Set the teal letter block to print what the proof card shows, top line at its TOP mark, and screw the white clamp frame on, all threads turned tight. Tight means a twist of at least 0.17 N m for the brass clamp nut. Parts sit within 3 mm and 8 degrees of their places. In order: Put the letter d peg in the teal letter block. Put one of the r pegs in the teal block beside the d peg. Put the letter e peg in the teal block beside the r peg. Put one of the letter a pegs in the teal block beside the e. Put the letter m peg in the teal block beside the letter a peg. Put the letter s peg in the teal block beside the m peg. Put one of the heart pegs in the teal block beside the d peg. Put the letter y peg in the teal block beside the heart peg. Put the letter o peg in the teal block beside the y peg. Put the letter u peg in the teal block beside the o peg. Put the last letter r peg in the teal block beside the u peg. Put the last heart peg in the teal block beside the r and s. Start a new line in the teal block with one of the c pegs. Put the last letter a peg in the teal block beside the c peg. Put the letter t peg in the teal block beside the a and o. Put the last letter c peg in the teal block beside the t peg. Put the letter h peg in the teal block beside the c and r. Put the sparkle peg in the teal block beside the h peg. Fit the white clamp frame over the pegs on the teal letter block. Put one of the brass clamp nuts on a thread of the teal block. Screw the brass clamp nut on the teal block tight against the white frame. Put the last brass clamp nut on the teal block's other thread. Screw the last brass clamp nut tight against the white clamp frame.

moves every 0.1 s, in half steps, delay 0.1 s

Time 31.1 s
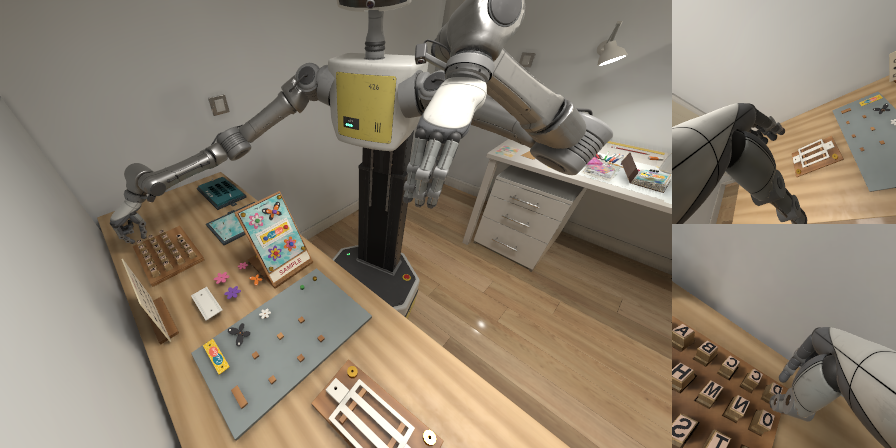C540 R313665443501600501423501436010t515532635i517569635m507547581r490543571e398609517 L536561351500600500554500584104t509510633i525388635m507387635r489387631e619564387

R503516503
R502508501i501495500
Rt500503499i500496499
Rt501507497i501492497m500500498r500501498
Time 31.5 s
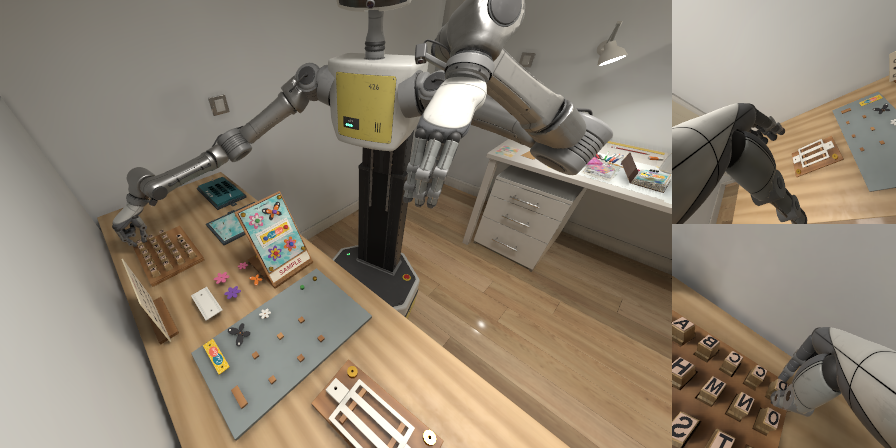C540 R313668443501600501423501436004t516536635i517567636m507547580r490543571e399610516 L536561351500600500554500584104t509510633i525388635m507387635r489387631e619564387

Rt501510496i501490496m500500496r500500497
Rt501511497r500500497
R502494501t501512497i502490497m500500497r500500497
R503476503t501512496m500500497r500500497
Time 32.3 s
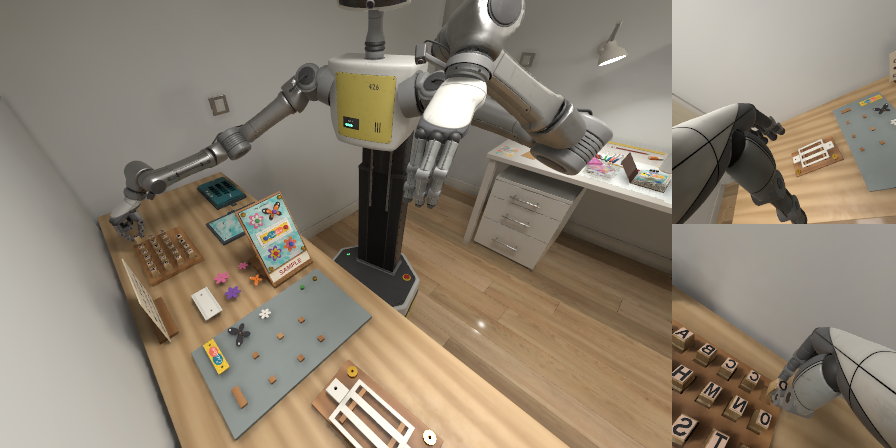C540 R314660445500600501423500436003t516538634i517566635m507548574r490543564e398610521 L536561351500600501554499584104t509510633i525388635m507387635r489387631e619564387

R537476594t501511497m500500497r500501498
R541486603
R541490603t501511497m500500497r499501498e514508612
R542494601e517500607
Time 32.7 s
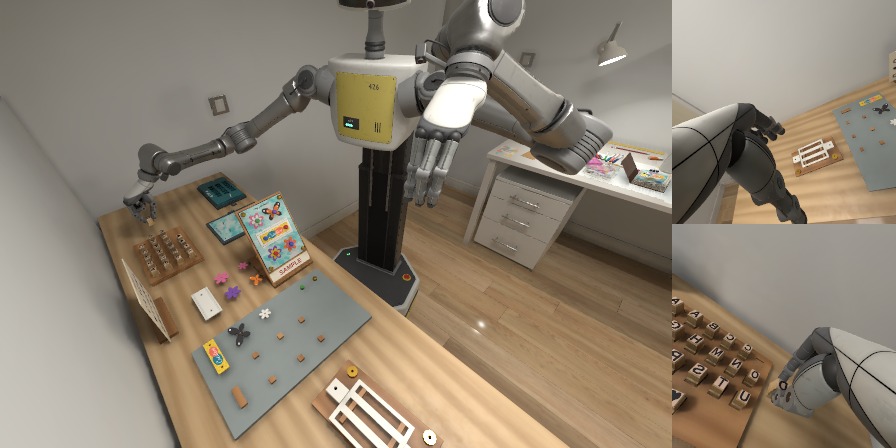C540 R321654463499600500423500436003t516538634i517566635m507548570r490545562e399614545 L536561351500600500554500584104t509510633i525388635m507387635r489387631e619564387

R542494601
R542494601t501510497m500501499r500501500
R543494603
R541496603
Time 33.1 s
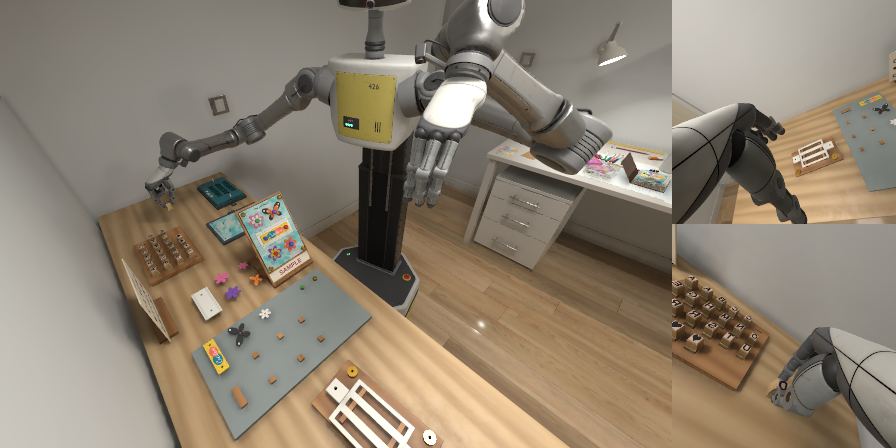C540 R330652484499600500423500436003t516538634i517566635m507548568r489546560e404614569 L536561351500600501554499584104t509510633i525388635m507387635r489387631e619564387

R541496603
R542496601
R542496601
R541496603
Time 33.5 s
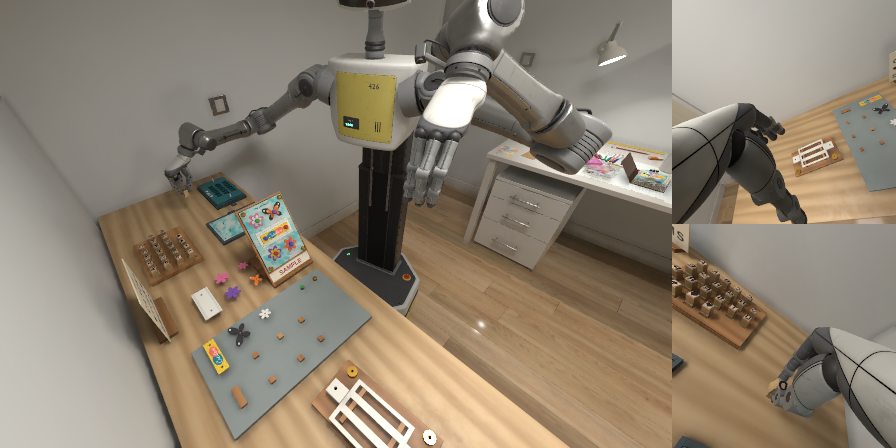C540 R338652506500600500423500436003t516538634i517566635m507549568r489546561e414612590 L536561351500600500554500584104t509510633i525388635m507387635r489387631e619564387

R543498603
R543498603
R541500601
R541502601
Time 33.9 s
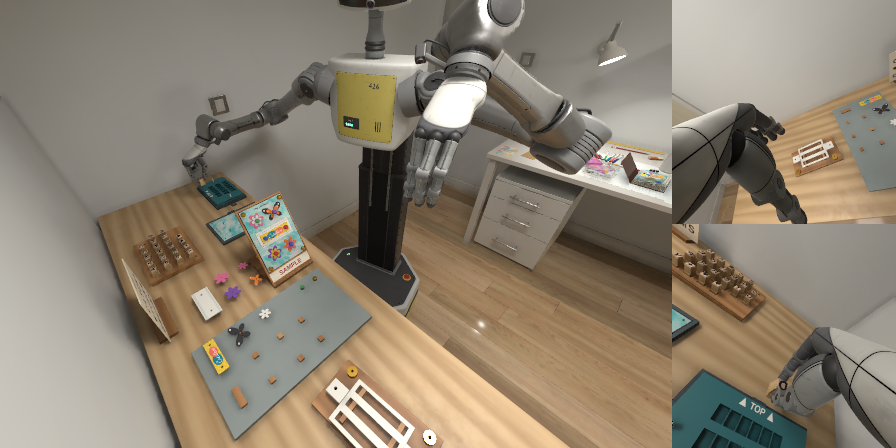C540 R347651528500600500423500436003t516538634i517566635m507549568r489546561e427608608 L536561351500600500554500584104t509510633i525388635m507387635r489387631e619564387

R541504601
R538512590
R532522573
R518536543
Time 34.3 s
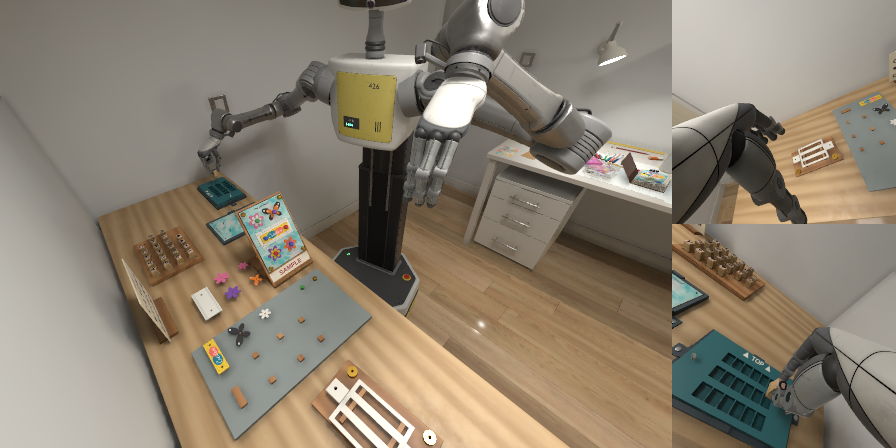C540 R355652549500600500423500436003t516538634i517566635m507549568r489546561e443603621 L536561351500600500554500584104t509510633i525388635m507387635r489387631e619564387

R508544517
R500540502
R500532500
R502516501
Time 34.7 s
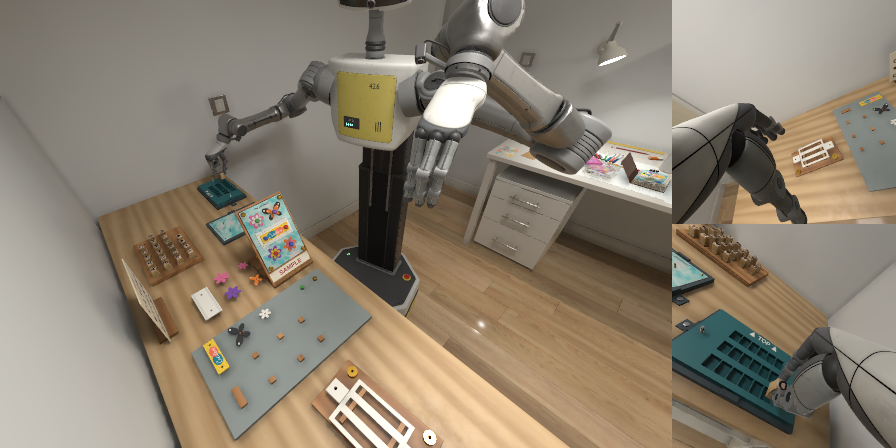C540 R357661555501600500423501436003t516538634i517566635m507549568r489546561e448606622 L536561351500600500554499584104t509510633i525388635m507387635r489387631e619564386

hold
hold
hold
hold
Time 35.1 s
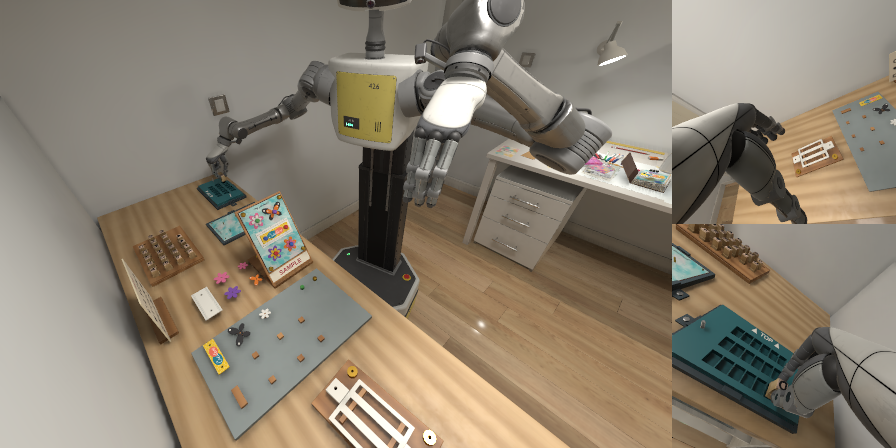C540 R358663555501600501423501436003t516538634i517566635m507549568r489546561e448607621 L536561351500600500554500584104t509510633i525388635m507387635r489387631e619564386

hold
hold
R500498500
hold
hold
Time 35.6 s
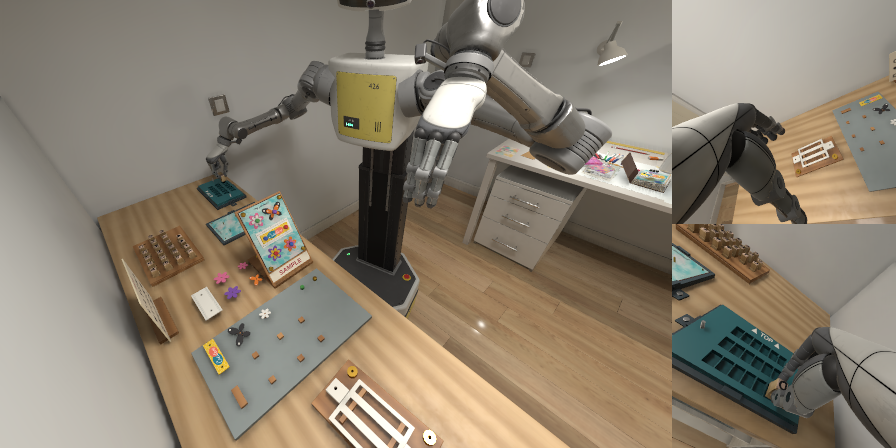C540 R357663555501600501423501436003t516538634i517566635m507549568r489546561e448607621 L536561351500600500554500584104t509510633i525388635m507387635r489387631e619564386

hold
R504504501499500502500
R504508501497502505500
R502510501
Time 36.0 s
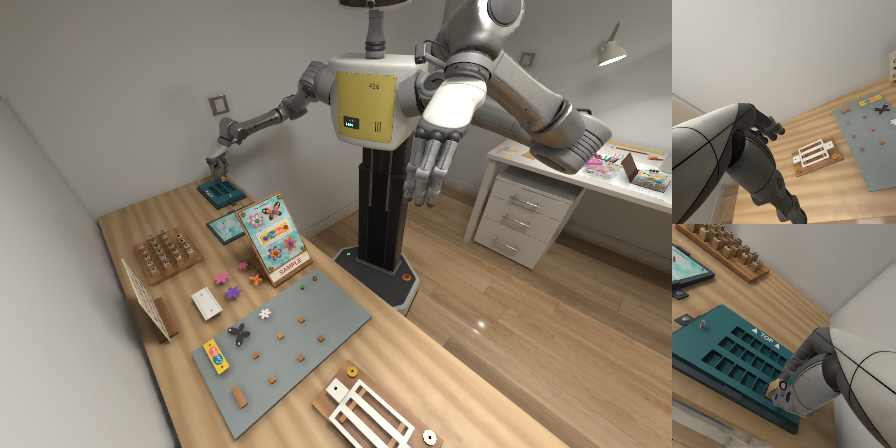C540 R358664555500600500423500436003t516538634i517566635m507549568r489546561e448607621 L536561351500600500554500584104t509510633i525388635m507387635r489387631e619564386

R498508500t503511497
R498506500
R500504502
R502502501
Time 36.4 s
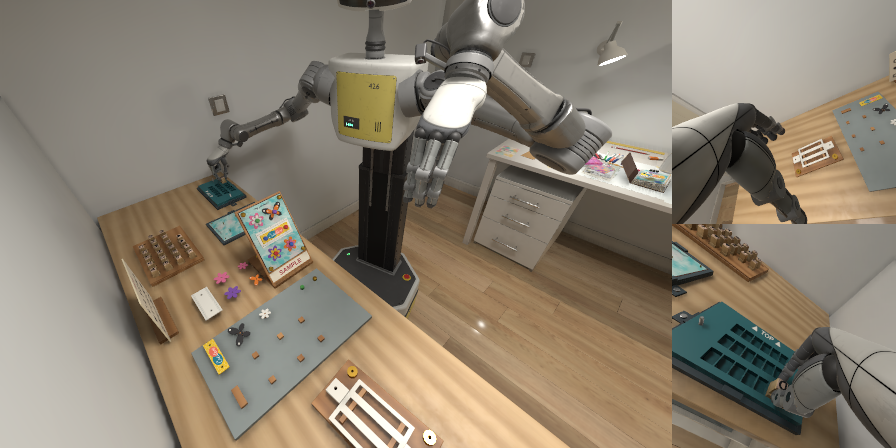C540 R357666555499600499422499437003t516538634i517566635m507549568r489546561e449609620 L536561351500600500554500584104t509510633i525388635m507387635r489387631e619564386

hold
hold
R502500500
R502504500t502508498i500492498
R502504501t501503499i500497499
